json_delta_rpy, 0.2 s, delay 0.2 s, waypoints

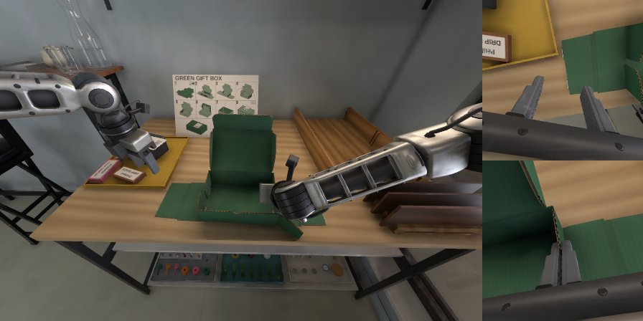R 457 -107 46, 70 -3 -71, -5 -100 0, 2. L 463 266 145, 13 -2 -99, -43 -90 -4, 52. Base. Head 0 40. Camera 124 0 449, 77 0 -64, 0 -100 0

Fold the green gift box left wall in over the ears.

{"right": {"position": {"x": 1.5, "y": -0.5, "z": -4.6}, "rotation": {"roll": -0.2, "pitch": 0.8, "yaw": 0.0}, "grip": 0.00}, "left": {"position": {"x": -2.4, "y": 33.2, "z": -62.0}, "rotation": {"roll": 0.7, "pitch": 5.3, "yaw": 15.9}}, "base": {"forward": -0.1, "left": 0.0, "turn_left": 0.0}, "head": {"pan": 0.1, "tilt": -0.1}}
